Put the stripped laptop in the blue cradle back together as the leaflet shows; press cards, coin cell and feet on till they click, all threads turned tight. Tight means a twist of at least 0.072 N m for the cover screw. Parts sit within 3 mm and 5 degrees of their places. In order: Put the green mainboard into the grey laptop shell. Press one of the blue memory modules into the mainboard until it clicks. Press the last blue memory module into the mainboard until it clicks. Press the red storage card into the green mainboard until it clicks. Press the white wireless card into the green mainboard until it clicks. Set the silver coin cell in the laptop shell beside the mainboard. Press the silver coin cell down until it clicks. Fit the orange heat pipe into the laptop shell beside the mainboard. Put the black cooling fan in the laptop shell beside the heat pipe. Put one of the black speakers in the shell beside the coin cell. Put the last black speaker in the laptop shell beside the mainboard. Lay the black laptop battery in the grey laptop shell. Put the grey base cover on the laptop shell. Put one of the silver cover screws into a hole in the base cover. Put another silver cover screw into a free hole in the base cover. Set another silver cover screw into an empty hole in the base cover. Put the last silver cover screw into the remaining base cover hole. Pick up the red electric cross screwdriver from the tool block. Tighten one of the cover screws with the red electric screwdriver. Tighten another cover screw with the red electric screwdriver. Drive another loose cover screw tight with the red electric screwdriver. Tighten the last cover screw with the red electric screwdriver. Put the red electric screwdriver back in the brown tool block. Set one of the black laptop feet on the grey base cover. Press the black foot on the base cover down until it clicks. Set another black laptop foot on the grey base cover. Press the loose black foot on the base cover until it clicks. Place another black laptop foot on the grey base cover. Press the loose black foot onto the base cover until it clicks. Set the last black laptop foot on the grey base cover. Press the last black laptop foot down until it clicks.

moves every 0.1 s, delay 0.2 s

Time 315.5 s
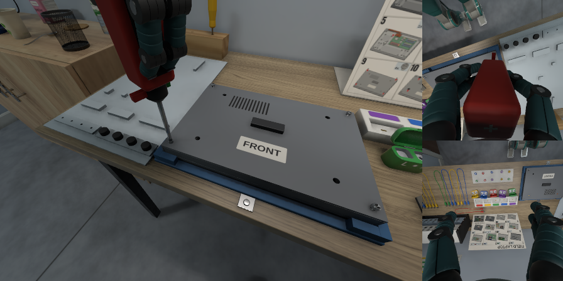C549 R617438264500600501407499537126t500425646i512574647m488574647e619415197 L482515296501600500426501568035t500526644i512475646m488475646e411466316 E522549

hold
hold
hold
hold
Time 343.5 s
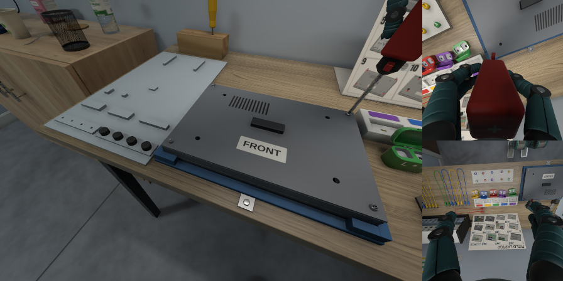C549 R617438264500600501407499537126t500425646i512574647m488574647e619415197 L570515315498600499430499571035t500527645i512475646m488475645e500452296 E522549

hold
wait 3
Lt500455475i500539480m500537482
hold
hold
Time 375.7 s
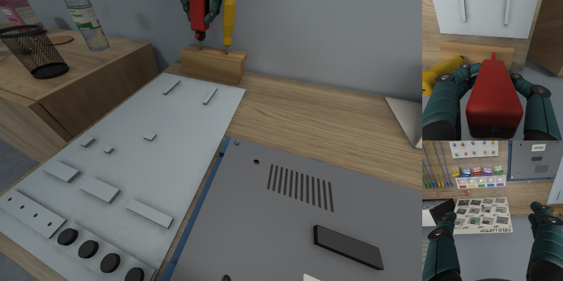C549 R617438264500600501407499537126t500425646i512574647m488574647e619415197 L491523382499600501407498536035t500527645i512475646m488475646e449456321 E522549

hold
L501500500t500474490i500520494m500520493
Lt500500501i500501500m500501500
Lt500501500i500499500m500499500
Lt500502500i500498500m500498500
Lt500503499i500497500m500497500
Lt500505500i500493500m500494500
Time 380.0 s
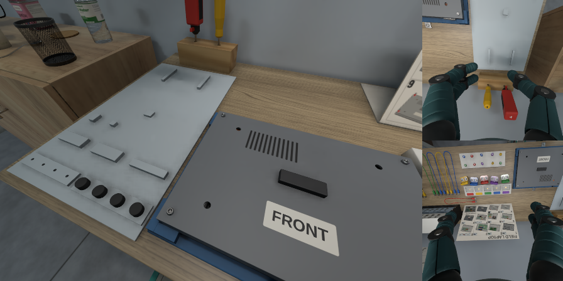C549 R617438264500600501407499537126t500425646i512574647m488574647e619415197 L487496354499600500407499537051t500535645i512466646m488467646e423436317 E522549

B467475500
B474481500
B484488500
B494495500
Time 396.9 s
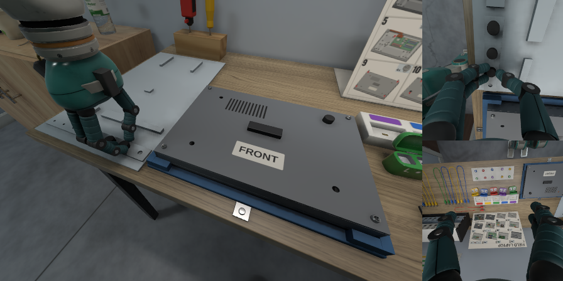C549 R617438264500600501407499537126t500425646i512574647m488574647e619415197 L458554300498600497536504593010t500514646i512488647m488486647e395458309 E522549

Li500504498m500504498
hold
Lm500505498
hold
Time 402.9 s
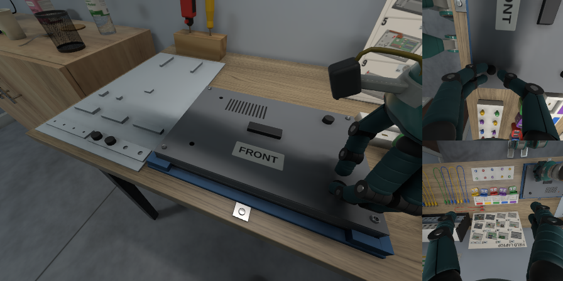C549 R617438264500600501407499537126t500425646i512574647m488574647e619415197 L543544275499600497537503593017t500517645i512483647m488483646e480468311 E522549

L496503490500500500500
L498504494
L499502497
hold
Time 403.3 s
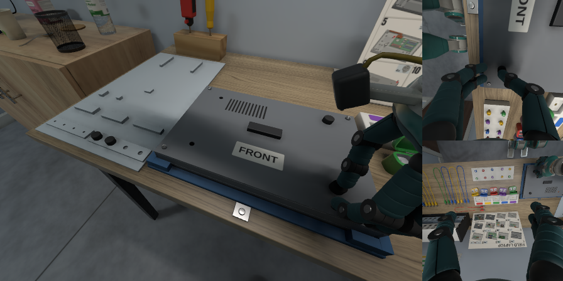C549 R617438264500600501407499537126t500425646i512574647m488574647e619415197 L541544271498600497537503593018t500518645i512483647m488483646e480468311 E522549

hold
L500501500
L500506500
L500510500t500501501
L499513499
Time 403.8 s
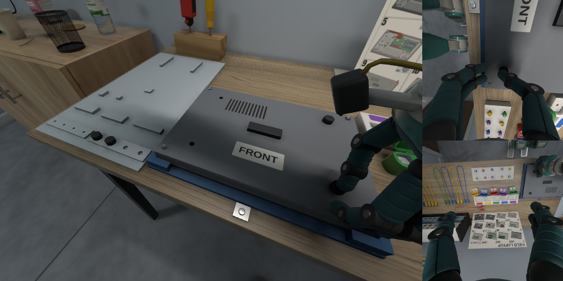C549 R617438264500600501407499537126t500425646i512574647m488574647e619415197 L541545270499600497537503593016t500516644i512483647m488483646e481469310 E522549

L499514498t500504502
L498514497t500506503
L498514496t500508504
L498514496t500509505
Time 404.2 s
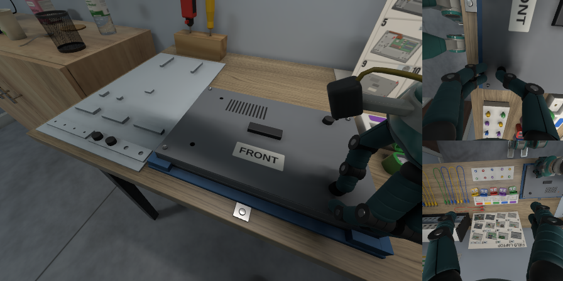C549 R617438264500600501407499537126t500425646i512574647m488574647e620415197 L541546271500600498536502593014t500514642i512483647m488483646e481469310 E522549

Lt500510506
Lt500511506
L498515497t500512507
L498515497t500513507
Lt500514507
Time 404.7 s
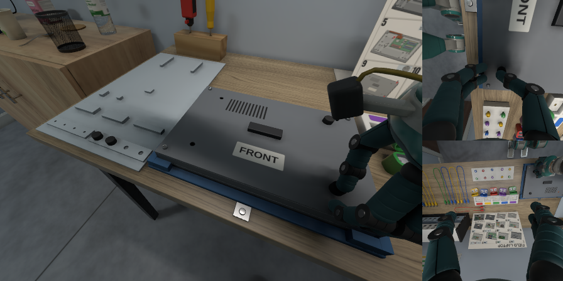C549 R617438264500600501407500537126t500425646i512574647m488574647e620415197 L541545271500600499536501593014t500514643i512483647m488483646e481469310 E522549

L501501500499500501500t500515507
L500501499498500501500t500515507
L498502500497500501500t500514505
L493497503t500511503
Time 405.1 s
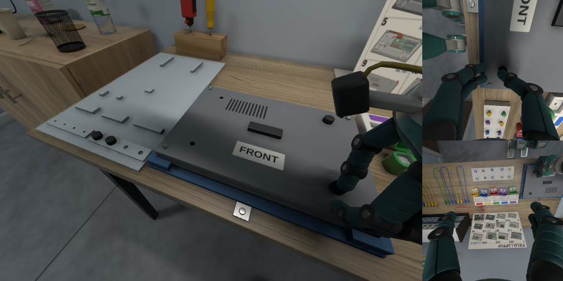C549 R617438264500600501407499537126t500425646i512574647m488574647e620415197 L541544270499600499536501593019t500519647i512483647m488483646e481468311 E522549

L485491509
L469489515t500501499
L454492518t500492496
L444497520t500490496
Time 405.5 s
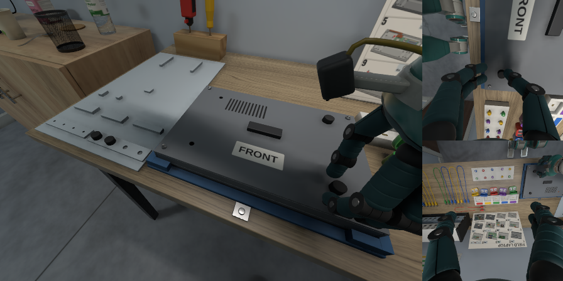C549 R617438264500600501407499537126t500425646i512574647m488574647e619415197 L534541273499600497536503593029t500529650i512483647m488483646e473466315 E522549

L441499521
L440500522
L440501521e437488505
L441501521
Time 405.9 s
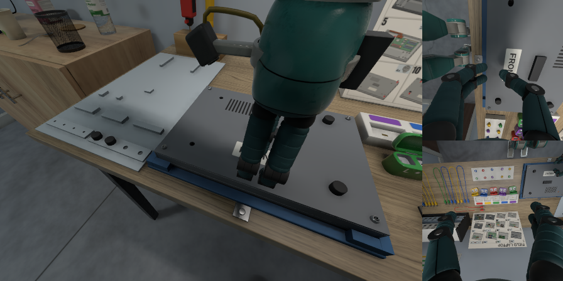C549 R617438264500600501407499537126t500425646i512574647m488574647e619415197 L512540281499600497536503593020t500520646i512483647m488483646e455464321 E522549

L441500521
L441500521
L441500522e434483479
L441501522e436481472
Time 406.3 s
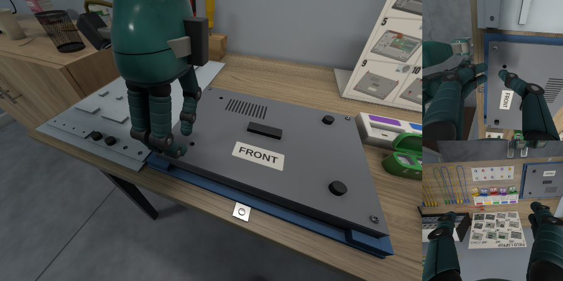C549 R617438264500600501407499537126t500425646i512574647m488574647e619415197 L482540292499600497537503593019t500519646i512483647m488483646e417458319 E522549

L442503521e441482467
L447509519e453486468
L456515516
L475518510
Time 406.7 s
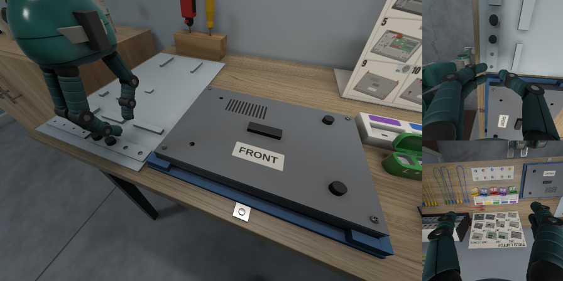C549 R617438264500600501407499537126t500425646i512574647m488574647e620415197 L457541301499600497537504593019t500519646i512483647m488483646e392450305 E522549

L491518504
L498511501
L500503500
hold
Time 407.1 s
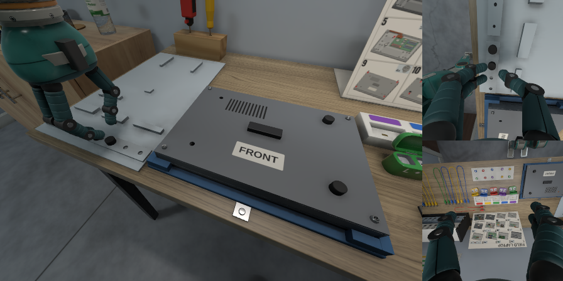C549 R617438264500600501407499537126t500425646i512574647m488574647e619415197 L450548303498600496537504593019t500519646i512483647m488483646e387451302 E522549

hold
hold
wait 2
L500508500501500500500
L500514500
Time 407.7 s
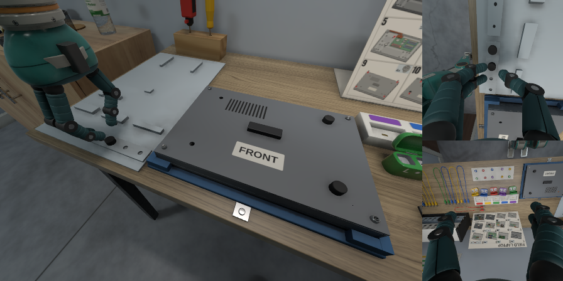C549 R617438264500600501407499537126t500425646i512574647m488574647e619415197 L450548303498600497537504593019t500519646i512483647m488483646e388451302 E522549

L500515500
L500513500
hold
L500502499
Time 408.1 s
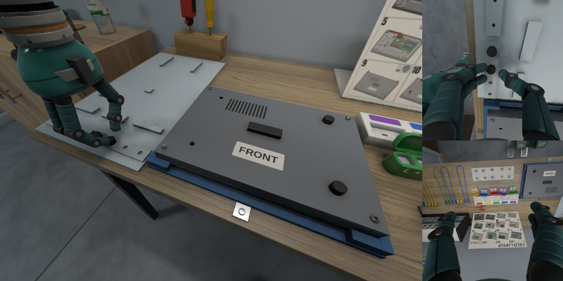C549 R617438264500600501407499537126t500425646i512574647m488574647e619415197 L450552303498600498537503593019t500519646i512483647m488483646e389454303 E522549

hold
Lt500494500i500505500m500505500
hold
Lt500494500i500505500m500505500
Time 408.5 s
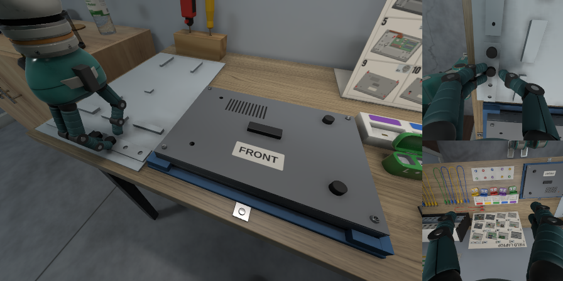C549 R617438264500600501407499537126t500425646i512574647m488574647e619415197 L450554303498600498537503593019t500519646i512483647m488483646e389455304 E522549

Lt500494500i500505500m500505500
Lt500497499i500502500m500501500
Lt500495497i500504498m500504498
Lt500494497i500505498
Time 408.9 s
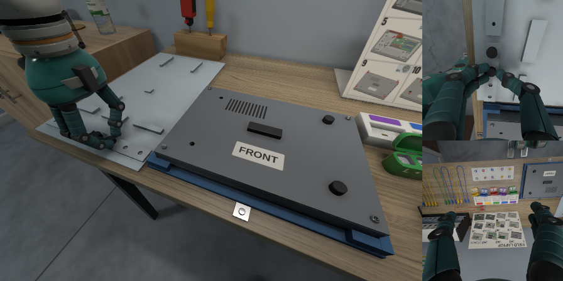C549 R617438264500600501407499537126t500425646i512574647m488574647e619415197 L450554303498600498537503593010t500514647i512487647m488487647e389455304 E522549

Lt500492497i500506498m500506498
Lt500493498i500506498
hold
hold
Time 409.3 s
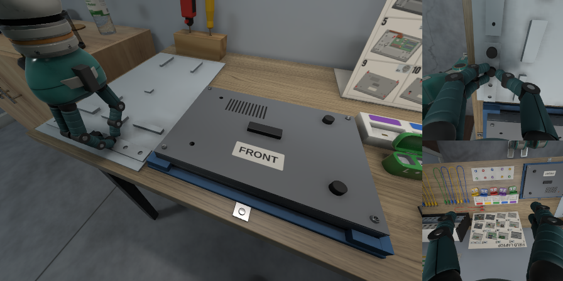C549 R617438264500600501407499537126t500425646i512574647m488574647e619415197 L450554303498600498537503593008t500513646i512487647m488488646e389455304 E522549

L500495500
L501487501
L505475503
L513466507
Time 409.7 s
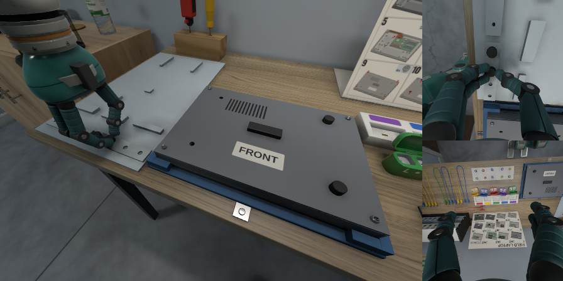C549 R617438264500600501407499537126t500425646i512574647m488574647e619415197 L450552303498600498537503593008t500513646i512487647m488488647e388454303 E522549

L531470515e522489515
L548480524e538499527
L557491529e549507531
L559497530
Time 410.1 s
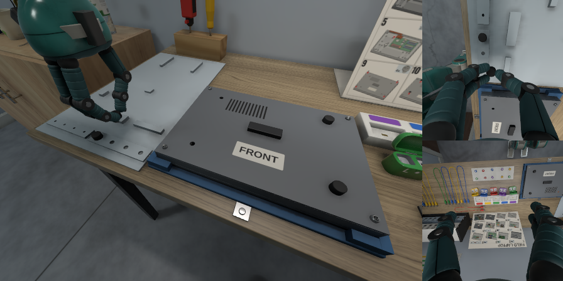C549 R617438264500600501407499537126t500425646i512574647m488574647e619415197 L463540310498600498537503593008t500513646i512487647m488488647e397450309 E522549

L559500529
L559500529
L556502527
L550504525
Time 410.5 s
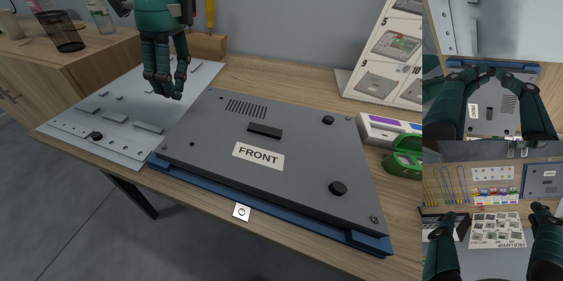C549 R617438264500600501407500537126t500425646i512574647m488574647e619415197 L489539323498600497536504593008t500513646i512487647m488488647e420455319 E522549

L534507518
L519510510
L507507504
hold
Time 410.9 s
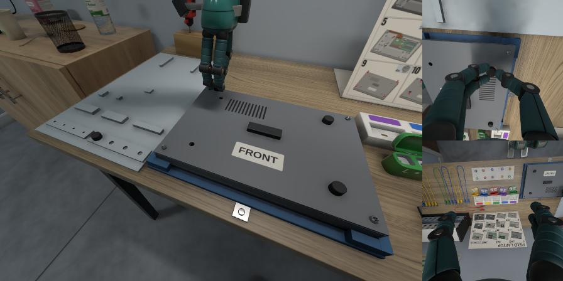C549 R617438264500600501407499537126t500425646i512574647m488574647e619415197 L504541330498600497536504593008t500513646i512487647m488488647e434459322 E522549

hold
hold
hold
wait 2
L500506500
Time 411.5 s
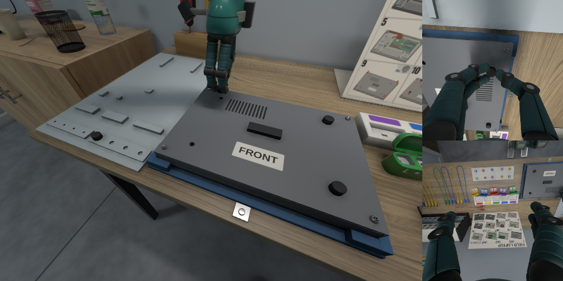C549 R617438264500600501407499537126t500425646i512574647m488574647e619415197 L505542331498600497536503593008t500513646i512487647m488488647e436460322 E522549

L501511501
L501510500
L501506500
L500504500
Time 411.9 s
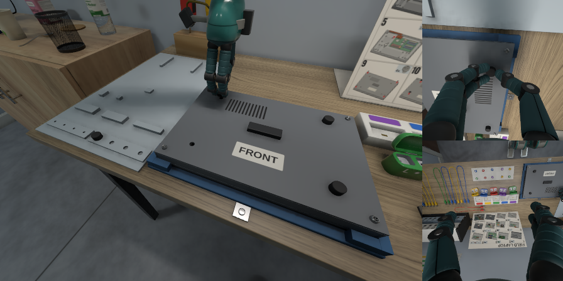C549 R617438264500600501407499537126t500425646i512574647m488574647e619415197 L505545331498600497536503593008t500513646i512487647m488488647e437462322 E522549

hold
hold
hold
Lt500497499i500503499m500503499
Lt500501500i500500501m500501500
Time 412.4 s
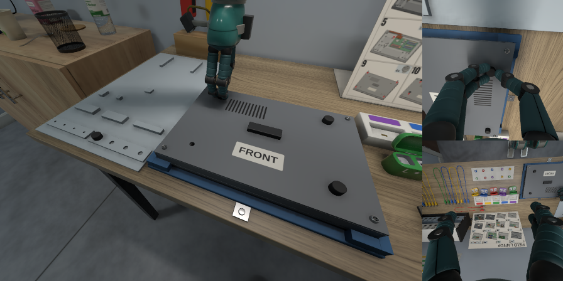C549 R617438264500600501407499537126t500425646i512574647m488574647e619415197 L506546331498600497536503593008t500512646i512488647m488488647e437463322 E522549

Lt500502500i500498500m500498500
Lt500503500i500497500m500497500
Lt500504500i500496500m500496500
Lt500505500i500495500m500495500
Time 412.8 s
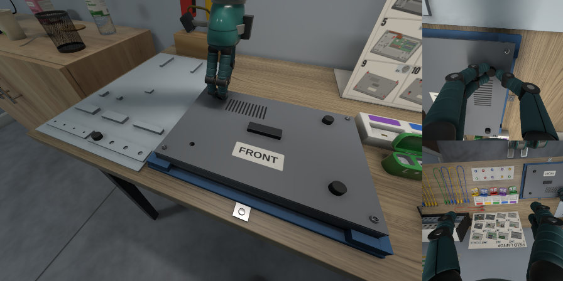C549 R617438264500600501407499537126t500425646i512574647m488574647e619415197 L506546331498600497536503593010t500514646i512487647m488487647e437463322 E522549

Lt500503500i500497500
Lm500499500
hold
hold
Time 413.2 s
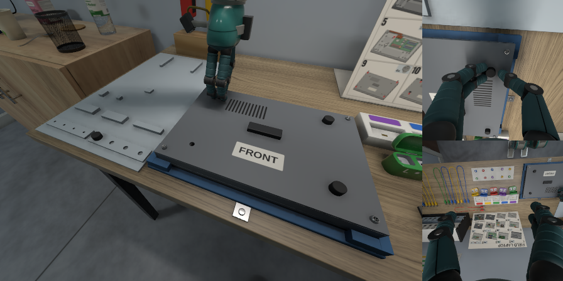C549 R617438264500600501407499537126t500425646i512574647m488574647e619415197 L505546331498600497536503593020t500519646i512482647m488482647e437463322 E522549

L500496499i500501500
L500490499e499491500
L498489495e497490500
L495494488e494494500
L494500486499500500500e494498500
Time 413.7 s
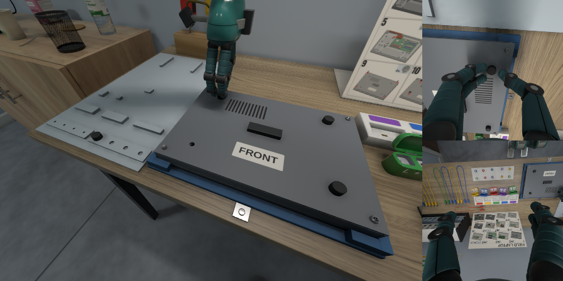C549 R617438264500600501407499537126t500425646i512574647m488574647e619415197 L505543330499600497537503593019t500519646i512483647m488482647e437460322 E522549

L496503490
L498503494
hold
hold
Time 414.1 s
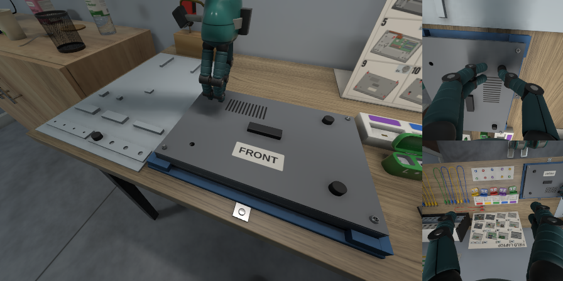C549 R617438264500600501407499537126t500425646i512574647m488574647e619415197 L504544326499600497537504593019t500519646i512483647m488482647e435460322 E522549

L500500500
hold
L500503500
L500508500
L500512499t500501500
L499515498
L498515497
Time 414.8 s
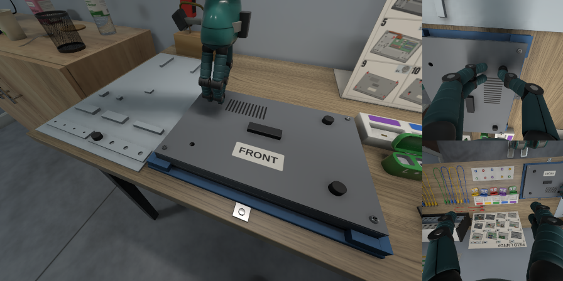C549 R617438264500600501407499537126t500425646i512574647m488574647e619415197 L504545326499600498536503593016t500516645i512483647m488482647e435461322 E522549

L498515496t500506503
L498516495t500507504
L497516495t500508505
L497516495t500510505
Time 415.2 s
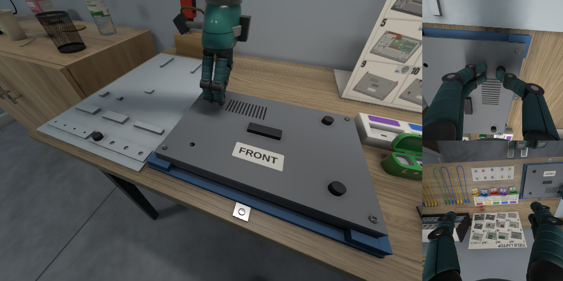C549 R617438264500600501407499537126t500425646i512574647m488574647e619415197 L504546327500600499536501593014t500514642i512483647m488482647e435461322 E522549

Lt500511506
Lt500512506
Lt500513507
Lt500514507
L497513495t500515507
L498508496t500516507
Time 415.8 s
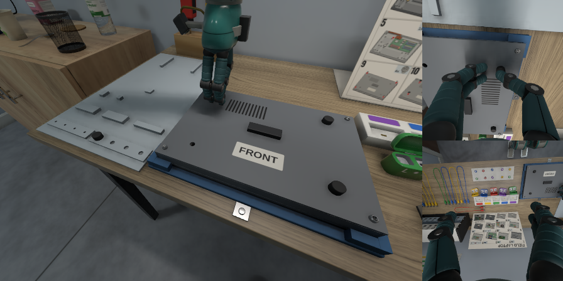C548 R617438264500600501407499537126t500425646i512574647m488574647e620415198 L504545327500600500536500593014t500514643i512483647m488482647e435461322 E522549

L496501497t500516506
L492495498t500515505
L480491497
L464490491t500503500
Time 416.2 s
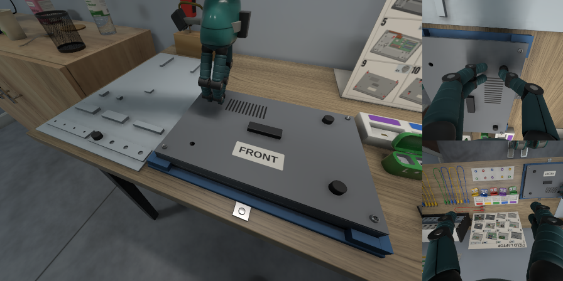C549 R617438264500600501407499537126t500425646i512574647m488574647e619415197 L502543325499600498537503593026t500525649i512483647m488482647e433460322 E522549

L450493485t500492497
L443498482t500489496
L442500482t500491497
L442501482t500495498
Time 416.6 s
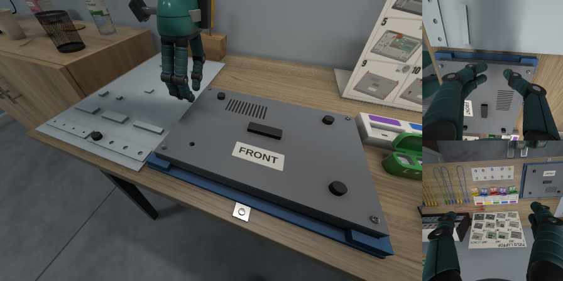C549 R617438263500600501407499537126t500425646i512574647m488574647e619415197 L486540321499600497537503593026t500526648i512483647m488482647e420456319 E522549

L442501481e451486472
L442502481e454484468
L446506482
L452513484
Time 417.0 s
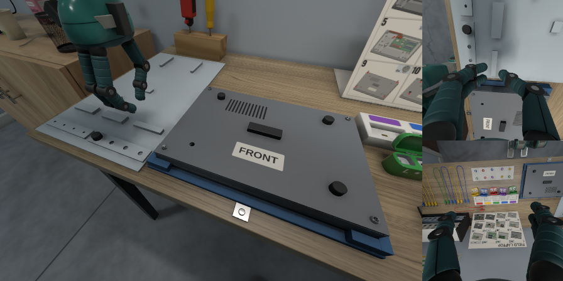C549 R617438264500600501407499537126t500425646i512574647m488574647e619415197 L460540312499600497537503593019t500519646i512483647m488482647e397451309 E522549

L466517489
L484519495
L495515499
hold
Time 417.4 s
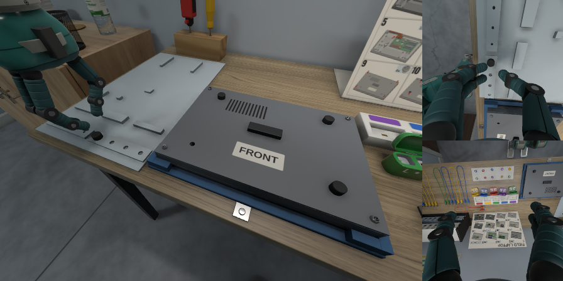C549 R617438264500600501407499537126t500425646i512574647m488574647e620415197 L442547306499600497537503593019t500519645i512483647m488482647e382448296 E522549

hold
L501501500
hold
hold
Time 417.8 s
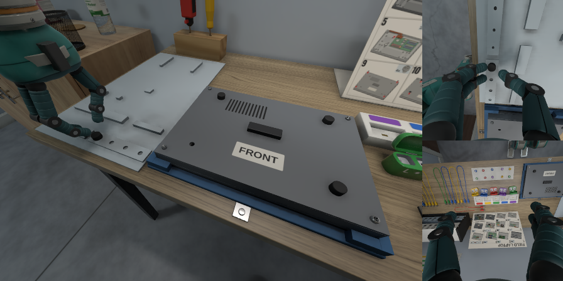C549 R617438264500600501407499537126t500425646i512574647m488574647e619415197 L442549306498600497537503593019t500519645i512483647m488482647e382449297 E522549

hold
hold
L499506500
L499512500501500500500
L499514500
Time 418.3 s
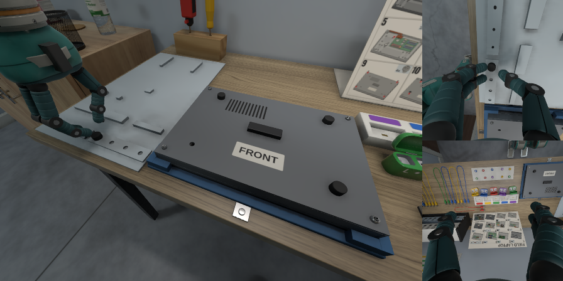C549 R617438264500600501407499537126t500425646i512574647m488574647e619415197 L442549306498600497537503593019t500519645i512483647m488482647e382450297 E522549

L500511500
L500506500
hold
hold
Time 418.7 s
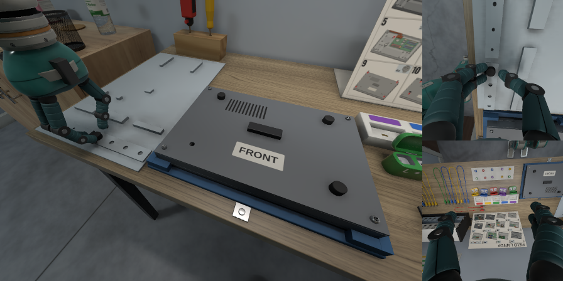C549 R617438264500600501407499537126t500425646i512574647m488574647e619415197 L442554307498600498537503593019t500519645i512483647m488482647e383452298 E522549

Lt500496500i500505500m500505500
Lt500495500i500506500m500506500
Lt500495500i500506500m500506500
Lt500495500i500506499m500506499
Lt500499500i500507499m500501499
